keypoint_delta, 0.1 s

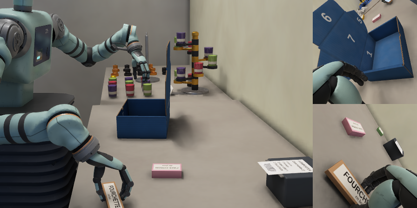R -109 438 869, 3 99 -14, 97 0 24, 30, tips 13 18 104, 18 60 105, 3 61 105. L -73 313 1681, 0 100 0, -60 0 80, 55, tips 12 -5 105, 17 -73 105, 4 -73 105. Base. Camera 464, 0 25 97, 100 2 0

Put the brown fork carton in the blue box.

R500468509516500505487499500t500506499i500495499m500498500 L500500500497500504502500497t500500500i500500500m500501500 B500500500
